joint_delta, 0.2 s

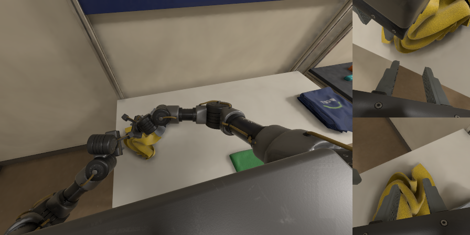R joints 55 5 -84 84 -32 -43 56, 539 139 979, 45 53 -72, 88 -37 28, 40. L joints 18 26 -53 125 45 -103 -77, 454 191 992, 43 0 -91, -91 0 -43, 41. Torso joints 918. Base. Head -14 54. Camera 121 -17 1604, 56 -14 -81, -25 -97 0

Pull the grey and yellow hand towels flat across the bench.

R547467473436370586690500 L499500500500501501499500 B500500500 E500500
